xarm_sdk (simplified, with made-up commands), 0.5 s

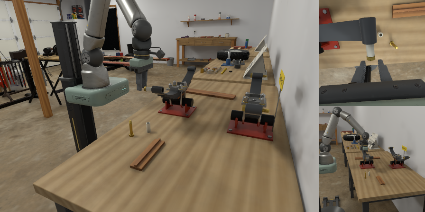R 418 -139 989, -8 0 -100, -2 -100 0, 29. Base. Camera 829 -833 1216, -40 84 -37, 91 42 -3
arm.set_servo_cartesian([417.7, -138.8, 989.0, 179.9, 4.6, -1.1])
arm.set_gripper_position(224)
base.move(0.0, 0.0, 0.0)

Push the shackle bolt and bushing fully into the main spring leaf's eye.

arm.set_servo_cartesian([415.6, -138.9, 989.6, 179.8, -0.3, -1.1])
arm.set_gripper_position(45)
base.move(-0.1, 0.2, 0.0)
